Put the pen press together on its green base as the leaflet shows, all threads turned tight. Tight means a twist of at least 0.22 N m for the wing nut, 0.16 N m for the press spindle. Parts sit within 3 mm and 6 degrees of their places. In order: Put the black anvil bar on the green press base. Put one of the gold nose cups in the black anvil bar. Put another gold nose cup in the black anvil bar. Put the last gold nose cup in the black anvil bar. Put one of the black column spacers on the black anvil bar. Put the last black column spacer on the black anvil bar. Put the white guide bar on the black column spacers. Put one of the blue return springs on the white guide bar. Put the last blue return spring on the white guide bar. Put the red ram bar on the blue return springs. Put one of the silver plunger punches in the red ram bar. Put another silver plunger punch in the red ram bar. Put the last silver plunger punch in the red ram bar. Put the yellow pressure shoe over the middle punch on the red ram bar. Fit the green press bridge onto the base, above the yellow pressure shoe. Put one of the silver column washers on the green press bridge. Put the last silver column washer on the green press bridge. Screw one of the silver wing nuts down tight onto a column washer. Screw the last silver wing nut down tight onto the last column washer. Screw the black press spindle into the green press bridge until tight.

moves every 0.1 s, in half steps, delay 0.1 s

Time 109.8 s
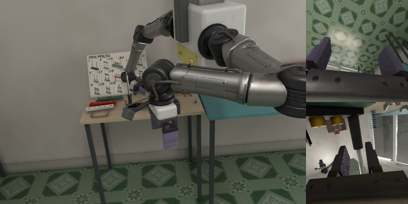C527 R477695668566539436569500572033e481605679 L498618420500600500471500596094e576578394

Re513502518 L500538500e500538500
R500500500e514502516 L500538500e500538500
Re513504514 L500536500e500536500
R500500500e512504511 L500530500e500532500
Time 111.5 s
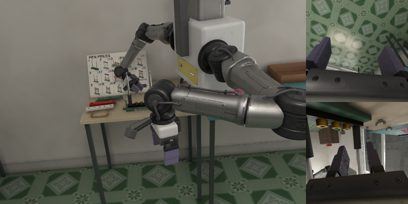C527 R463694678564560451555509583040e484605683 L498631420500600500471500596094e576590394

R392512477515470544500
R391512474515470544500
R390512473515470544500
R391512474513470543500e469506481
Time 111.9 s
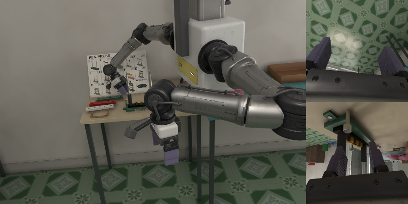C527 R438697674546585474528513595045e478606680 L498631420500600500471500596094e576590394

R391512474513470543500e464506479
R391510472515470544500
R392510473515472544500
R400508475513474541500
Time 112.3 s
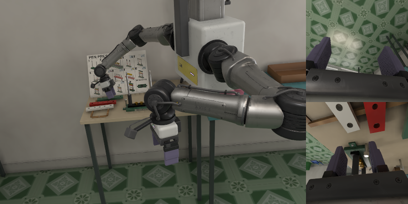C527 R417699669525596490506509599045e473607676 L498631420500600500471500596094e576590394

R418506479510478532500
R442504485508484524500
R470504493504490514500
R490502497
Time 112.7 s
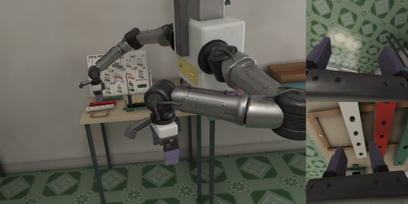C527 R399700665500600500487500599045e467610672 L498631420500600500471500596094e576590394

hold
hold
R502530501
R502558501500502500500
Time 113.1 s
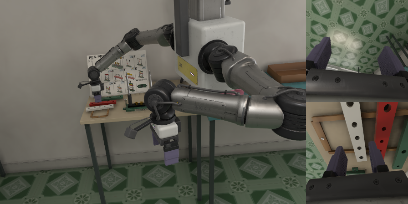C527 R398700664500600500487500599045e467611671 L498631420500600500471500596094e576590394

R503566499
R500556500
R499544502
R500532500
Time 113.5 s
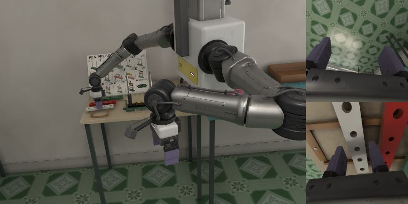C527 R399714665500600500487500599045e464618666 L498631420500600500471500596094e576590394

R500518500
hold
hold
R500498500500500500460
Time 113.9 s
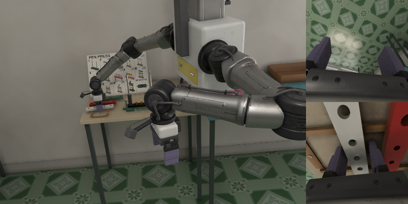C527 R399717664500600500487500599045e463620665 L498631420500600500471500596094e576590394

R500498500500500500460
R500500500500500500460
hold
hold
R500500500500500500465
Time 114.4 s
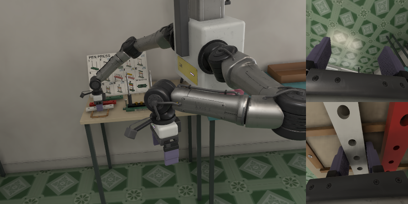C527 R399717664500600500487500599032e463620665 L498631420500600500471500596094e576590394

hold
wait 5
R500468500e506472514
R503436499e514450530
R512410499
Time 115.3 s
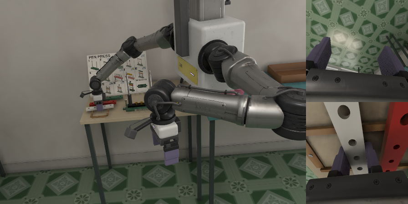C527 R399712664500600500487500599032e464615668 L498631420500600500471500596094e576590394

R520402497501502498500
R525398495
R526400493500504500500
R526400493502504501500
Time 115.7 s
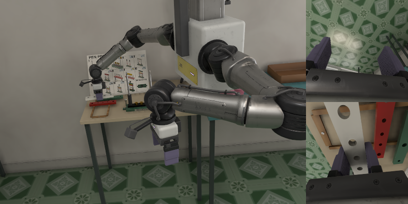C527 R403692664500600501488499599032e474603678 L498631420500600500471500596094e576590394

R524398492
R524398492501502498500
R526400493501504498500
R532402494
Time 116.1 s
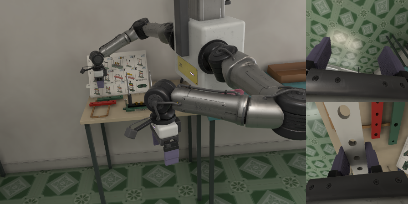C527 R408671662499600502491498600032e483595684 L498631420500600500471500596094e576590394

R544406494500502500500
R561420496501504498500
R574434496501504498500
R590456497501504498500e580482524
